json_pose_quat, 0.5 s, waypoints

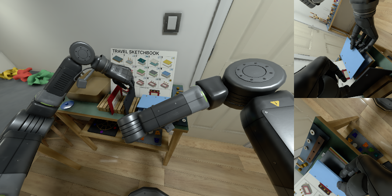R 495 4 888, 98 -15 -10, -12 -14 -98, 0, tips 16 40 124, 21 54 126, 5 54 125, -12 51 121, -28 50 110. L 556 134 966, 42 -5 -91, 11 99 0, 1, tips 15 -35 124, 16 -59 125, 6 -44 74, -10 -40 66, -21 -40 59. Base. Head 4 33. Camera 172 8 1259, 73 6 -68, 7 -100 -1
{"right": {"position": [0.495, 0.004, 0.888], "rotation": [0.396, -0.526, 0.523, -0.541], "gripper": 0.000, "thumb": [0.016, 0.040, 0.124], "index": [0.021, 0.054, 0.126], "middle": [0.005, 0.054, 0.125], "ring": [-0.012, 0.051, 0.121], "little": [-0.028, 0.050, 0.110]}, "left": {"position": [0.556, 0.134, 0.966], "rotation": [0.217, 0.055, 0.975, -0.011], "gripper": 0.001, "thumb": [0.015, -0.035, 0.124], "index": [0.016, -0.059, 0.125], "middle": [0.006, -0.044, 0.074], "ring": [-0.010, -0.040, 0.066], "little": [-0.021, -0.040, 0.059]}, "base": [0.000, 0.000, 0.000], "head": [0.068, 0.571]}

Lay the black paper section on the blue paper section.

{"right": {"position": [0.496, 0.004, 0.883], "rotation": [0.397, -0.526, 0.526, -0.537], "thumb": [0.016, 0.058, 0.117], "index": [0.020, 0.042, 0.120], "middle": [0.005, 0.051, 0.124], "ring": [-0.012, 0.049, 0.119], "little": [-0.028, 0.051, 0.110]}, "left": {"position": [0.556, 0.134, 0.961], "little": [-0.021, -0.040, 0.058]}}
